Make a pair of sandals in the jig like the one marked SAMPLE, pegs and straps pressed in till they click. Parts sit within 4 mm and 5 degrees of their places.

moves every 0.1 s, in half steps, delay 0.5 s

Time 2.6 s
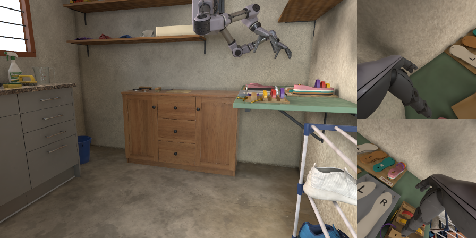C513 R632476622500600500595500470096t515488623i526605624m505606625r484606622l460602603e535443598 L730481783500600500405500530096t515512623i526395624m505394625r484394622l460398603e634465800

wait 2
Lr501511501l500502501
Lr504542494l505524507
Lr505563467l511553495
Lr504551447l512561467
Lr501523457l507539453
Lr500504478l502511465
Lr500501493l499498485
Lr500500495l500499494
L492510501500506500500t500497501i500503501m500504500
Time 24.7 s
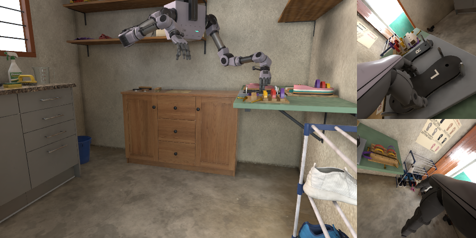C513 R507486619500600500555500417096t515488623i526605624m505606625r484606622l460602603e417454661 L650539672499600499530501595064t514495624i524419625m505412626r488458556l472460550e603486750

Lt501501500m500499500r500501505l500501504
L500498500m500501500r500501506l500501505
L503478503i500499500r500501505l500501504
L509460514t500499500r500500504l500501504
L527466544500496500500
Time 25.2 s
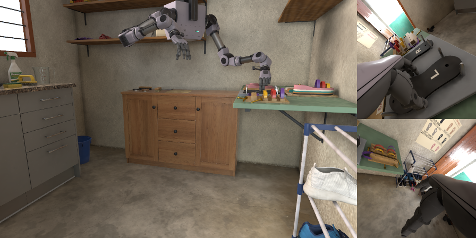C513 R507486619500600500555500417096t515488623i526605624m505606625r484606622l460602603e417454661 L650539672499600499530502595070t514497624i524415625m505409626r488459557l472460551e603486750

L543484572500490500500
L551494589500488500500
L553494590500490500500
L554494592500490500500
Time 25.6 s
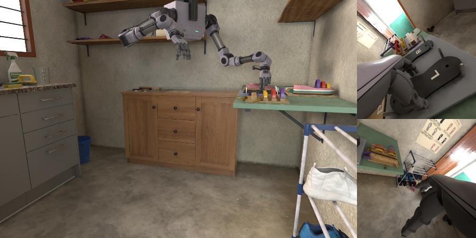C513 R507486619500600500555500417096t515488623i526605624m505606625r484606622l460602603e417454661 L650537672499600499530502595075t515498624i524409625m505408626r489460564l473462557e603486751

L556494593500488500500
L554496592501488502500
L554494592500488500500
L554494594500488500500
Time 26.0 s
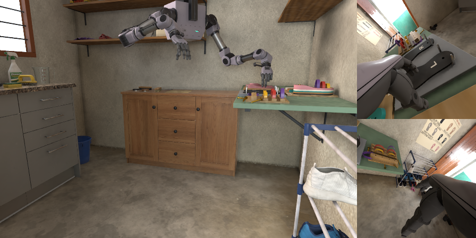C513 R507486619500600500556500417096t515488623i526605624m505606625r484606622l460602603e416454661 L658532686500600499525501597074t515498624i525409625m505408626r489460566l473462559e609485766

L553494590500488500500
L553494590500488500500
L554494592500488500500
L554494594500488500500
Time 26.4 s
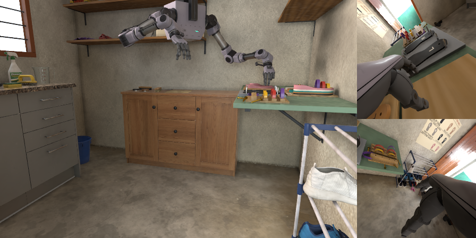C513 R507486619500600500556500417096t515488623i526605624m505606625r484606622l460602603e416454661 L670531706500600499517501599074t515498624i525409625m505408626r489460566l473462559e618477785

L554494592500488500500
L553494590500490500500
L552494586500490500500
L539496567500492500500
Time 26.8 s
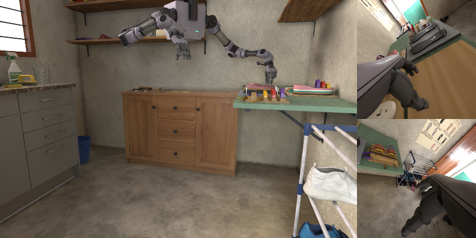C513 R507486619500600500555500417096t515488623i526605624m505606625r484606622l460602603e416454661 L683530728500600499506501600074t515498624i525409625m505408626r489460566l473462559e627461805

L528498547500494500500
L515498525
hold
hold
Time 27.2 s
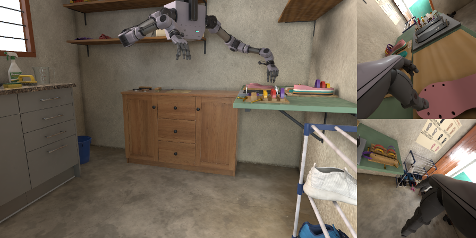C513 R507486619500600500555500417096t515488623i526605624m505606625r484606622l460602603e416454661 L693528746500600498499502600074t515498624i525409625m505408626r489460566l473462559e631451810

hold
hold
B501501499
B503506491
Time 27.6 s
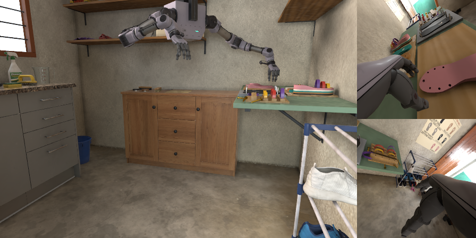C513 R507486619500600500555500417096t515488623i526605624m505606625r484606622l460602603e416454661 L700527757500600498494502600074t515498624i525409625m505408626r489460566l473462559e633447811

B508517476
B514528460
B519538447
B522543438
B524546434
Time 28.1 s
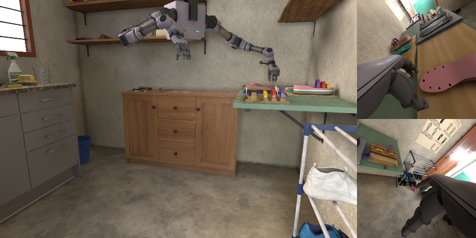C513 R507486619500600500555500417096t515488623i526605624m505606625r484606622l460602603e417454661 L700528757500600498494502600074t515498624i525409625m505408626r489460566l473462559e633447810

B523544436
B520539443
L496502501500498500500 B517533452
L498502501 B511523467
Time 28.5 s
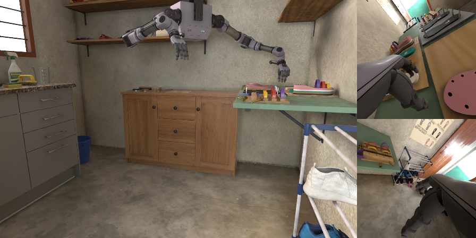C513 R504486623500600500541500409096t515488623i526605624m505606625r484606622l460602603e422453680 L717528729500600498510502599074t515498624i525409625m505408626r489460566l473462559e660447792

B505510485
hold
hold
hold
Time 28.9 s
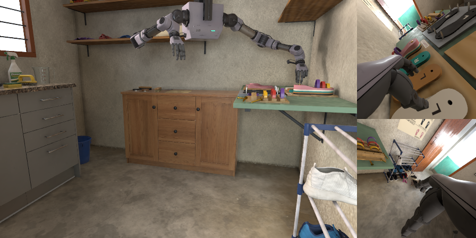C513 R503486628500600500526500403096t515488623i526605624m505606625r484606622l460602603e429453695 L730528698500600498526502597074t515498624i525409625m505408626r489460566l473462559e681447772

hold
hold
L499518498t500499500
L499536498m500501500
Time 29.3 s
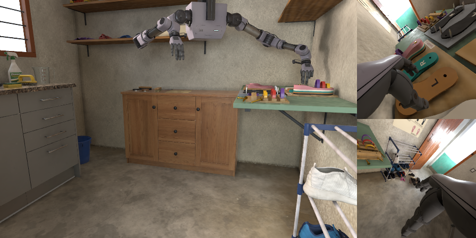C513 R502486629500600500522500402096t515488623i526605624m505606625r484606622l460602603e433454701 L732528689499600499530502595074t515498624i525409625m505408626r489460566l473462559e689447763

L497542497
L499542498
L502534499
L500526500
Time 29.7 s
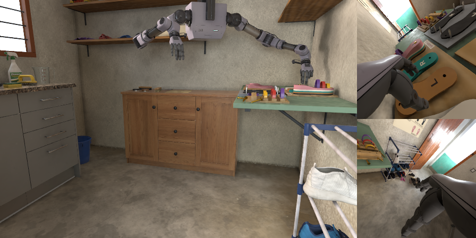C513 R502486629500600500522500402096t515488623i526605624m505606625r484606622l460602603e433454701 L732529689500600498530502596074t515498624i525409625m505408626r489460566l473462559e688448763

L500514500
L500506500
hold
hold
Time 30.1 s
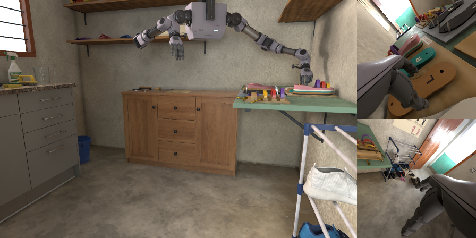C513 R502486629500600500522500402096t515488623i526605624m505606625r484606622l460602603e433454701 L732537689499600498530502596073t515497624i525409625m505409626r489460566l473462559e685455758

Lt500498500i500502500m500502500
Lt500495500i499506500m500505500
Lt500491500i499509500m500508500
Lt500489500i499510500m500510500
Lt500489500i499511500m500499500
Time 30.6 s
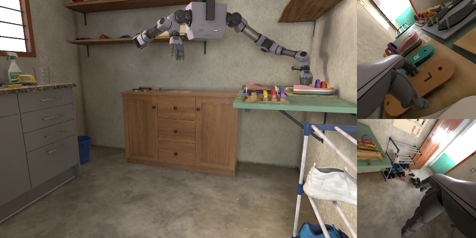C513 R502486629500600500522500402096t515488623i526605624m505606625r484606622l460602603e433454701 L732540689500600498530502596073t515497624i525409625m505409626r489460566l473462559e684458756

Lt500501500i499511500
Lt500497500i500501500m500503499
Lt501490500i500503500m500508499r500500498l500500498
Lt502481498i500504499m500511498r500500497
Li500506499m500508499l500500497
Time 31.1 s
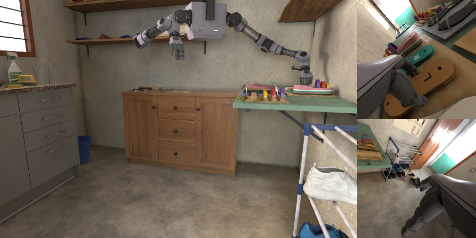C513 R502486629500600500522500402096t515488623i526605624m505606625r484606622l460602603e433454701 L732540689500600498530502596058t515490624i524418625m505416626r489460566l473462559e684458756

L500494500t501483498i499508499m500509499r500500497
L497468497r500500497l500500498
L489442493l500500498
L462440481r500500497l500500498
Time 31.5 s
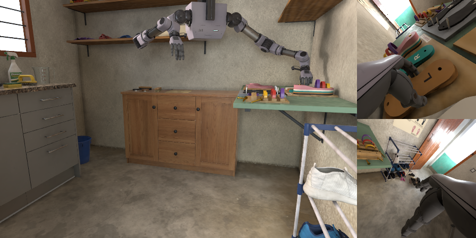C513 R502486629500600500522500402096t515488623i526605624m505606625r484606622l460602603e433454701 L732540689500600498530502596057t515490625i523420626m505417625r489460566l473462559e684458756

L430450466
L408474457r500499497l500499498
L400492453
L397500456
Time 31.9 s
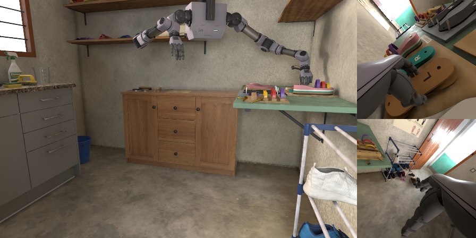C513 R502486629500600500522500402096t515488623i526605624m505606625r484606622l460602603e433454701 L731537688500600498530502596055t515488624i524420625m505417625r489460562l473462556e685455758

L396500459r500499498l500499498
L394500466
L394500474
L391502484
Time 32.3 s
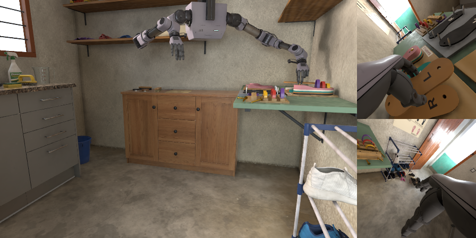C513 R502486629500600500522500402096t515488623i526605624m505606625r484606622l460602603e433454701 L718526682500600499530501596055t515488624i524420625m505417626r488459558l473462554e688445768

L392502492
L392500500500502500500
L392500506
L391500509
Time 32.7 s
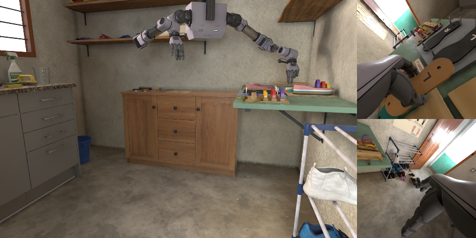C513 R502486629500600500522500402096t515488623i526605624m505606625r484606622l460602603e433454701 L695526673500600499530501596055t515488624i524420625m505417626r488458556l472461551e682455771

L394500510
L417500509
L441500505
L472500503
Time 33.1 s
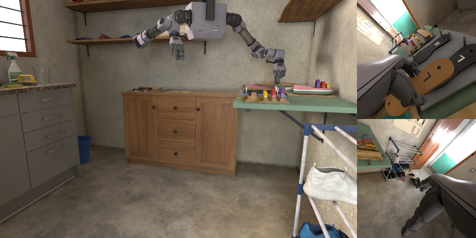C513 R502486629500600500522500402096t515488623i526605624m505606625r484606622l460602603e433454701 L671526671500600499530501595055t515488624i524420625m505417626r488458556l472461551e669470774

hold
hold
hold
L497506499499500498500
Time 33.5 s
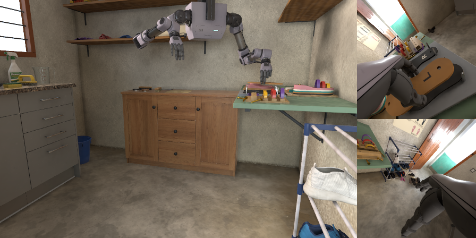C513 R502486629500600500522500402096t515488623i526605624m505606625r484606622l460602603e433454701 L649526673500600498530502595055t515488624i524420625m505417626r488458556l472461551e645484776

L496514501498502494500
L496524501
L501532502499500498500
L502534499
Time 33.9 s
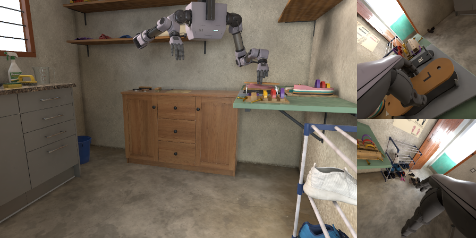C513 R502486629500600500522500402096t515488623i526605624m505606625r484606622l460602603e433454701 L645526674500600499530501595055t515488624i524420625m505417626r488458556l472461551e640487776

L500534500
L500528500
L500522500
L500512500
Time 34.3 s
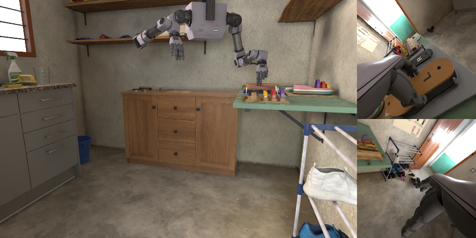C513 R502486629500600500522500402096t515488623i526605624m505606625r484606622l460602603e433454701 L645530674502600498531501595055t515488624i524420625m505417626r488458556l472461551e635488776

hold
hold
Lt501488499i500506500m500507499r500499500l500499500
Lt500496500i500502500m500502500
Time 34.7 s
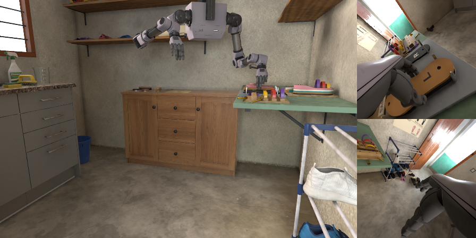C513 R502486629500600500522500402096t515488623i526605624m505606625r484606622l460602603e433454701 L645537674502600498531501595055t515488624i524420625m505417626r488458556l472461551e633489775

Lt500501500i500499500m500499500r500501500l500501500
Lr500501500l500501500
Li500499500m500499500
Lt500501500i500499500m500499500
Lt500503500i500497500m500497500
Lt500507500i501492500m500494500r500501503l500501502
Lt500509500i501490500m500491500r500501505l500501504
Li501491500r500501508l500501505
Lm500497500r500501506l500501505
Lr500500505l500501504
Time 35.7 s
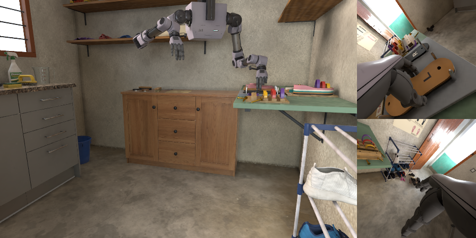C513 R502486629500600500522500402096t515488623i526605624m505606625r484606622l460602603e433454701 L645538674503600498531502595060t515491625i524417626m505414626r488458556l472461551e632489775

L500496500l500500503
L500478500r500500502l500500502
L504460501
L527452504
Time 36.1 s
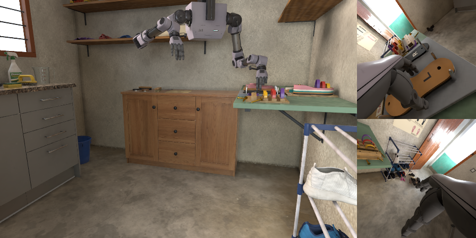C513 R502486629500600500522500402096t515488623i526605624m505606625r484606622l460602603e433454701 L645538674503600498531502595078t515500625i525407626m505406626r489460563l473462556e632489775

L553456508
L580472511501498502500
L595492513
L601500513
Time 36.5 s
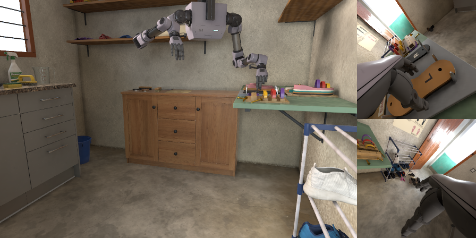C513 R502486629500600500522500402096t515488623i526605624m505606625r484606622l460602603e433454701 L645534674503600497531502595079t515500624i525406626m505406626r489460566l473463559e634489776

L603500512498498501500
L606500513500496500500
L606502513
L604500514501498502500
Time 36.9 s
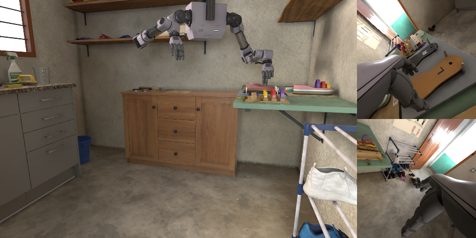C513 R502486629500600500522500402096t515488623i526605624m505606625r484606622l460602603e433454701 L658527676502600498530501595079t515500625i525406626m505406626r489460566l473463559e653479779

L601498513
L604500514500498500500
L602502515500498500500
L601500513500498500500
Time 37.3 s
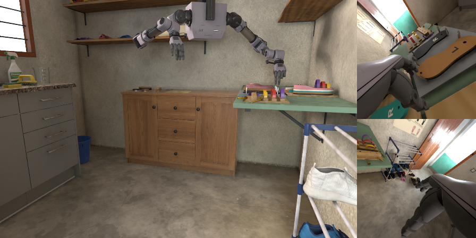C513 R502486629500600500522500402096t515488623i526605624m505606625r484606622l460602603e433454701 L681528679502600498528501596079t515500625i525406626m505406626r489460566l473463559e677457780

L603498512501498502500
L601500513501498502500
L597502514502498499500
L580508511502498499500
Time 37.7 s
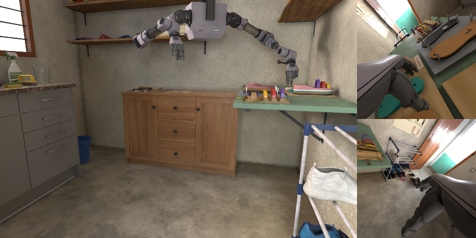C513 R502486629500600500522500402096t515488623i526605624m505606625r484606622l460602603e433454701 L706528682501600498527502596079t515500625i525406626m505406626r489460566l473463559e689442773

L555514507
L527512504
L507506502
hold
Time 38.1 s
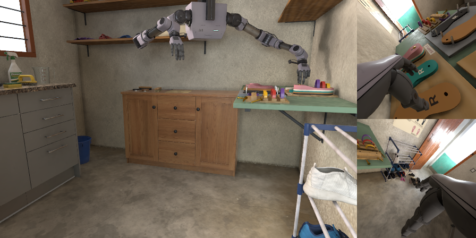C513 R502486629500600500522500402096t515488623i526605624m505606625r484606622l460602603e433454701 L729527685500600498526502597079t515500625i525406626m505406626r489460566l473463559e688448764

hold
L501518504
L502536506500502500500
L499544504
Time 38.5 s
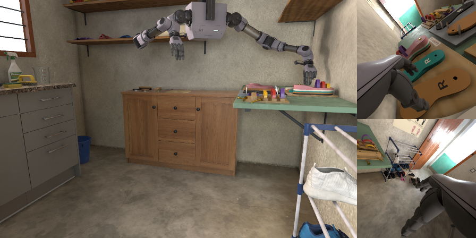C513 R502486629500600500522500402096t515488623i526605624m505606625r484606622l460602603e433454701 L736529686499600498525502597079t515500625i525406626m505406626r489460566l473463559e687452757

L499540503
L501532502
L501526502
L500514500
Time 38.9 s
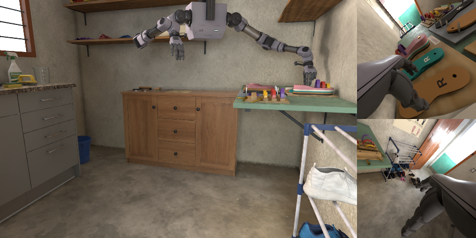C513 R502486629500600500522500402096t515488623i526605624m505606625r484606622l460602603e433454701 L736533686500600498526502597079t515500625i525406626m505406626r489460566l473463559e685455754

hold
hold
Lt500497500i500503500m500503500
Lt500493500i499506500m500507500
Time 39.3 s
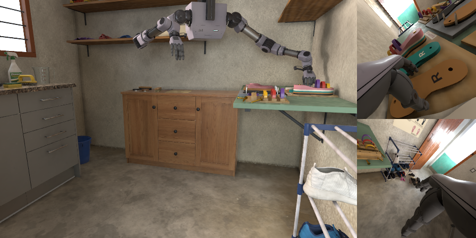C513 R502486629500600500522500402096t515488623i526605624m505606625r484606622l460602603e433454701 L736540687500600498526502597079t515500625i525406626m505406626r489460566l473463559e683458749

Lt500490500i499509500m500510500
Lt500487500i499510500m500512500
Lt500487500i499511500m500512500
L498504501t500500501i499511500m500500499
Lt500497500i500500499m500501499
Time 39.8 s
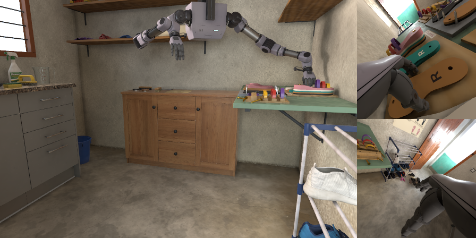C513 R502486629500600500522500402096t515488623i526605624m505606625r484606622l460602603e433454701 L736541687500600498526502597078t515501624i525408626m505407626r489460566l473463559e683459748

Lt501489500i500501499m500503499r500500498l500500499
Lt501482499i500504499m500507499r500500497l500500497
Lt501482499i499507500m500508499
L498486501t501482499i499508500m500510499r500500497
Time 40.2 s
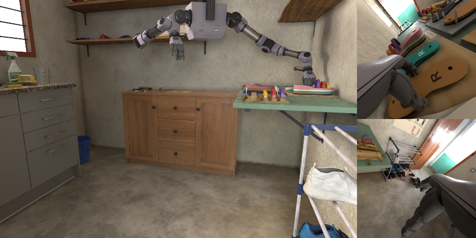C513 R502486629500600500522500402096t515488623i526605624m505606625r484606622l460602603e433454701 L736541687500600498526502597064t515495624i524418626m505414626r489460566l473463559e683459748

L498456501i499508500r500500497l500500498
L492426496l500500498
L477412487r500500497l500500498
L444426472l500499498
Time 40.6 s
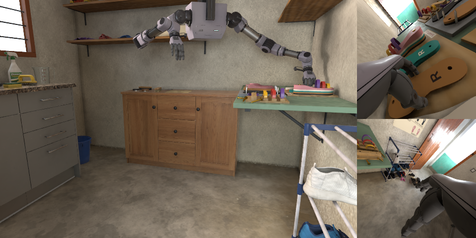C513 R502486629500600500522500402096t515488623i526605624m505606625r484606622l460602603e433454701 L736541687500600499526501597063t515494624i524418625m505414625r489460564l473463557e683459748

L417462458r500499497l500499498
L399488451
L394498449t500483499r500499498l500499498
L399500449
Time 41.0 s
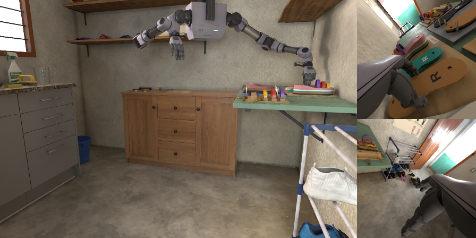C513 R502486629500600500522500402096t515488623i526605624m505606625r484606622l460602603e433454701 L734527686500600499526501597062t515493624i524418625m505414625r489460560l473463555e688450760

L398500448
L401500449r500499499l500499499
L401500449
L399500449
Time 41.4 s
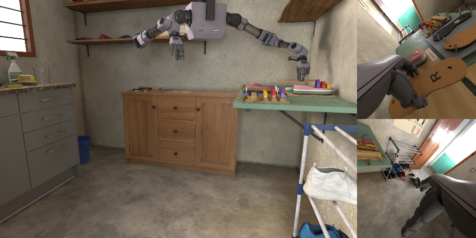C513 R502486629500600500522500402096t515488623i526605624m505606625r484606622l460602603e433454701 L717522677500600499526501597062t515493624i524418625m505414625r488459558l473462553e689445766

L401500449
L401500449
L399500449
L399500449500498500500
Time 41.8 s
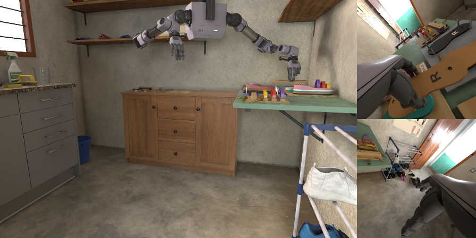C513 R502486629500600500522500402096t515488623i526605624m505606625r484606622l460602603e433454701 L692522664500600499526501597062t514493624i524418625m505414625r488458556l472460551e678463765

L399500449t502483499r500499500
L401500451
L399500449
L411508456
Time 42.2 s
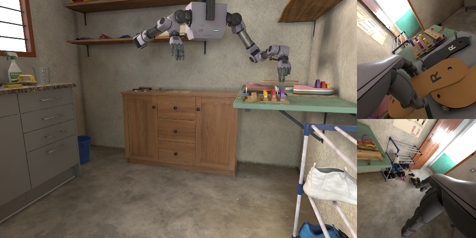C513 R502486629500600500522500402096t515488623i526605624m505606625r484606622l460602603e433454701 L672522655500600499526502597062t514493624i524418625m505414625r488458556l472460551e664478758

L442522471
L470526485
hold
hold
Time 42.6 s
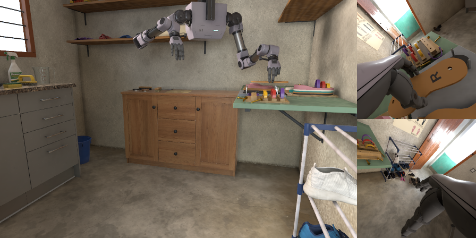C513 R502486629500600500522500402096t515488623i526605624m505606625r484606622l460602603e433454701 L650522644500600498525502597062t515493624i524418625m505414625r488457556l472460551e637492743

hold
hold
L498506501
L498514501
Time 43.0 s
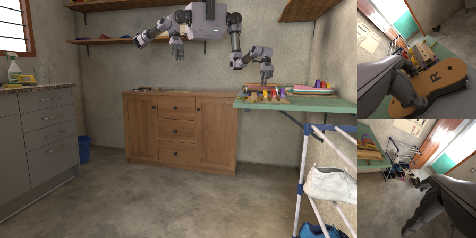C513 R502486629500600500522500402096t515488623i526605624m505606625r484606622l460602603e433454701 L639526638500600499525501597062t515493624i524418625m505414625r488457556l472460551e619495735

L498524501
L500530500
L500534500
L500534500
